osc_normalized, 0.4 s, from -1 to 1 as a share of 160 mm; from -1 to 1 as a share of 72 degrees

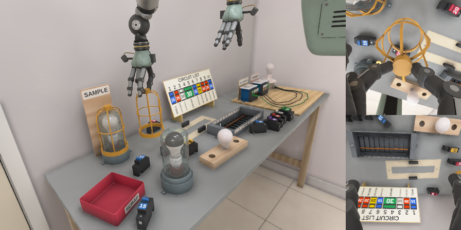R 436 -216 419, 0 0 -100, 0 100 0, 126, tips 0 -76 145, 23 101 131, 0 74 147, -23 101 131. L 654 94 282, 0 1 -100, 22 -98 -1, 22, tips 0 19 144, 23 -78 145, 0 -21 146, -23 -77 145. Base. Camera 34 656 494, 61 -70 -38, -77 -63 -6

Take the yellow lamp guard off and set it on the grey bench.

[-0.001, -0.003, 0.000, 0.000, 0.000, 0.000, -1.00, 0.000, 0.000, 0.000, 0.000, 0.000, 0.000, 0.000, 0.000, 0.000, 0.000, 0.000, 0.000, 0.101, -0.047, -0.407, -0.001, 0.002, 0.059, 0.88, 0.000, 0.000, 0.000, 0.000, 0.000, 0.000, 0.000, 0.000, 0.000, 0.000, 0.000, 0.000, 0.000, 0.000, 0.000]
